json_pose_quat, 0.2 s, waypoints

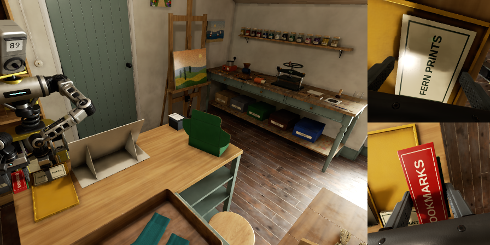R 519 -109 142, 10 0 -99, 0 -100 0, 54. L 379 7 33, 0 0 -100, -100 8 0, 110. Base. Camera 1497 1 845, -66 58 -48, 64 77 4
{"right": {"position": [0.519, -0.109, 0.142], "rotation": [0.000, 0.999, -0.001, 0.052], "gripper": 0.054}, "left": {"position": [0.379, 0.007, 0.033], "rotation": [0.001, -0.679, 0.734, 0.002], "gripper": 0.110}, "base": [0.000, 0.000, 0.000]}

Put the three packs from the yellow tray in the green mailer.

{"right": {"position": [0.519, -0.109, 0.143], "gripper": 0.051}, "left": {"position": [0.379, 0.007, 0.022], "rotation": [0.001, -0.678, 0.735, 0.001]}}
